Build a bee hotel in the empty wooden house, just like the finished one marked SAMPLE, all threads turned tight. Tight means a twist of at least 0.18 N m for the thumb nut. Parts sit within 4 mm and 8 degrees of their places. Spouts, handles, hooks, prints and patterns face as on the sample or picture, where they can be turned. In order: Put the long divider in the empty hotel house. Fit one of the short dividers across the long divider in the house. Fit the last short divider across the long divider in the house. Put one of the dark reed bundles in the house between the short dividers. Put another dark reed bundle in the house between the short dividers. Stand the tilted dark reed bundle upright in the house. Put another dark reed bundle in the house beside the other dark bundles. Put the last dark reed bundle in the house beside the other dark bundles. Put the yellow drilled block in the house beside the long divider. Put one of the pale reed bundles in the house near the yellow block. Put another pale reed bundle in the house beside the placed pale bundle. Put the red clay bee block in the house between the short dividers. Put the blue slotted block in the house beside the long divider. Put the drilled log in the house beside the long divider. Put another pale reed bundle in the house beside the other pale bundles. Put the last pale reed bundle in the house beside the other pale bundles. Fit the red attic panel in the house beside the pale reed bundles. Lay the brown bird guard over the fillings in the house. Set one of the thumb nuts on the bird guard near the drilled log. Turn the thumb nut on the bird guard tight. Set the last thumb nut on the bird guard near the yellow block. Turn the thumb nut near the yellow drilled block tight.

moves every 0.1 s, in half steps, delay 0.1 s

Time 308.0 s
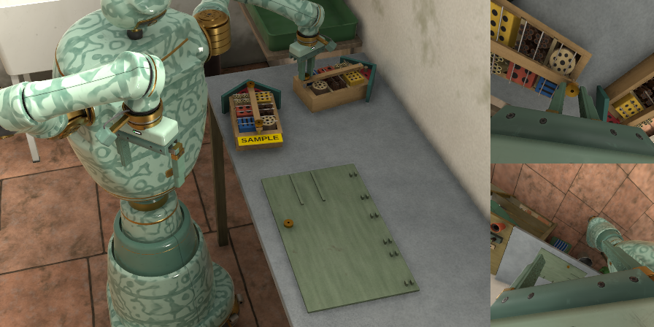C542 R450706476500600500413500550110e382676483 L542794679501600500416500446024e477727709

L502500501500550500500
L502500501500538500500
L502500501500534500500e498514499
L502500501500534500500
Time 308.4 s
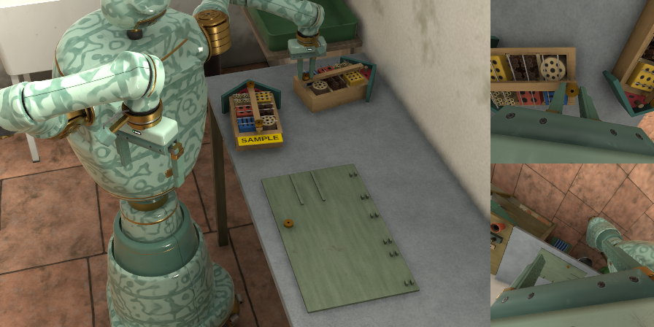C542 R449706476500600500413500550110e382676483 L542794679500600500401500489024e476731709

L502500501500540500500
L502500501500566500500e497522498
L502500501500592500500
L500500500500602500500e496530495
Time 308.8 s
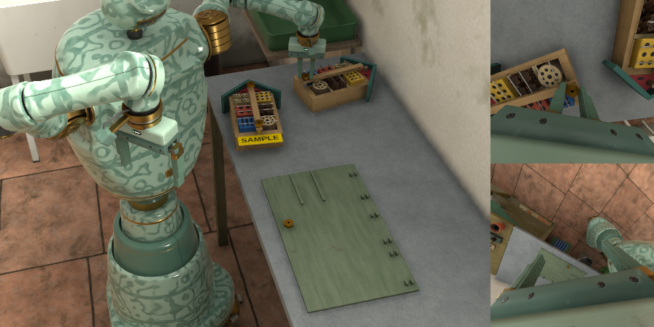C542 R449706476500600500413500550110e382676483 L542794679500600500403501526024e476735708

L500500500500600500500e497534493
L501500498500576500500
L501500498500550500500
L501500498500538500500e501518496
